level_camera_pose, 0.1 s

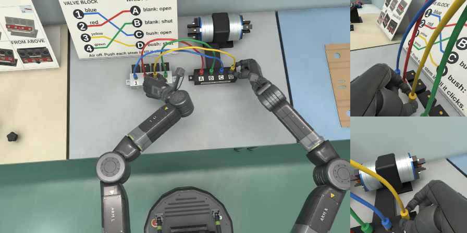R 231 1021 415, -65 70 28, 40 1 92, 3, tips 15 35 124, 16 59 126, 7 45 62, -10 43 56, -22 42 51. L -74 1028 391, 2 75 66, 99 6 -10, 1, tips 17 -36 123, 16 -59 126, 7 -45 62, -11 -43 55, -22 -42 50. Base. Camera 1949, 0 98 22, 100 0 0
R558755354435570528540501592003t500500500i500500500m500500500r500500500l500500500 L482757348502575566599506490001t500500500i500500500m500500500r500500500l500500500 B500500500

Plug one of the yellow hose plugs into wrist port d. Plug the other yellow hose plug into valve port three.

R558756354435570528540501592000t502515495i502486496 L482761348501576565599507490000t501473487i506530486l501500500
